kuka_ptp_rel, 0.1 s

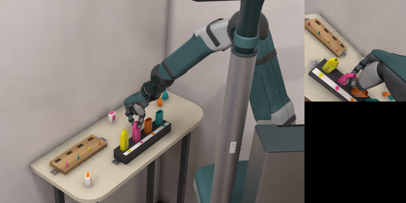R joints -43 18 121 10 -2, 408 347 104, -6 -9 -99, 70 70 -11, 2, tips 17 35 125, 17 60 126, 7 45 63. Torso joints 574. Base. Camera -905 455 1083, 82 -10 -56, -10 -99 3

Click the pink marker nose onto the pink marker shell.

GRIP(7.9)
SET_thumb({thumb_x 0.4, thumb_y -2.7, thumb_z 0.2})
SET_index({index_x 0.6, index_y 2.7, index_z 0.2})
